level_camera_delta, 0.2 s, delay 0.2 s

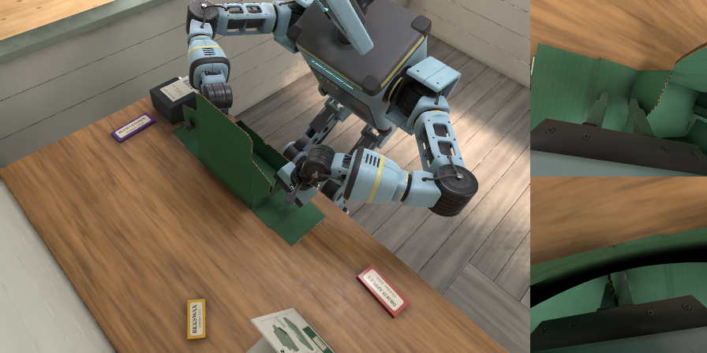R -98 924 773, -8 99 -8, -68 0 73, 2. L 98 907 581, -41 91 4, -67 -33 67, 36. Base. Camera 939, 6 81 59, 100 -7 0

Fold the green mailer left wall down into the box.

R500518500502499498498 L549493461505508466524 B500500500
